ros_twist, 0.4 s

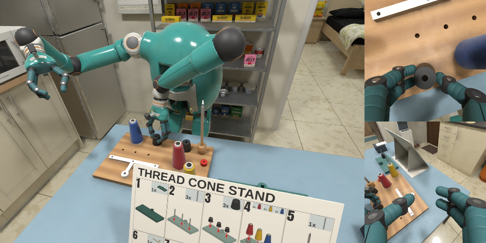R 556 -264 1127, 48 69 -53, 82 -57 0, 34, tips 0 -26 146, 12 25 147, -12 25 147. L 394 -9 850, 27 -10 -96, -33 -94 1, 29, tips 0 24 145, 12 -22 147, -12 -22 147. Base. Camera 962 313 1409, -75 -27 -60, -30 95 -4

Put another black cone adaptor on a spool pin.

right_twist: {linear: {x: 0.000, y: 0.000, z: 0.000}, angular: {x: 0.00, y: 0.00, z: 0.00}}
right_gripper: {position: 0.034}
right_thumb: {thumb_x: 0.000, thumb_y: 0.000, thumb_z: 0.000}
right_index: {index_x: 0.000, index_y: 0.000, index_z: 0.000}
right_middle: {middle_x: 0.000, middle_y: 0.000, middle_z: 0.000}
left_twist: {linear: {x: 0.011, y: 0.029, z: 0.065}, angular: {x: 0.00, y: 0.00, z: 0.13}}
left_gripper: {position: 0.014}
left_thumb: {thumb_x: 0.000, thumb_y: 0.000, thumb_z: 0.000}
left_index: {index_x: 0.000, index_y: 0.000, index_z: 0.000}
left_middle: {middle_x: 0.000, middle_y: 0.002, middle_z: 0.000}
cmd_vel: {linear: {x: 0.000, y: 0.000}, angular: {z: 0.000}}
